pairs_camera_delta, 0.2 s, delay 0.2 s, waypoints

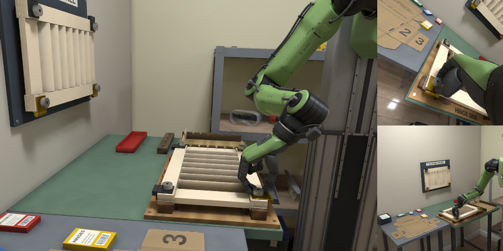R 166 153 696, 2 97 24, -98 -2 18, 16, tips 13 29 124, 22 65 125, 6 55 122, -10 43 55. Base. Camera 364, 4 -97 -23

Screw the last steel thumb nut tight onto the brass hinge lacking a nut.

position x=+0 y=+1 z=-2 rotation rx=-0.3 ry=-0.6 rz=-0.1 grip=+16 thumb thumb_x=+2 thumb_y=-6 thumb_z=+0 index index_x=+1 index_y=+4 index_z=+1 middle middle_x=+1 middle_y=+14 middle_z=+3 ring ring_x=+0 ring_y=-4 ring_z=+8 | base forward=+0 left=+0 turn_left=+0.0
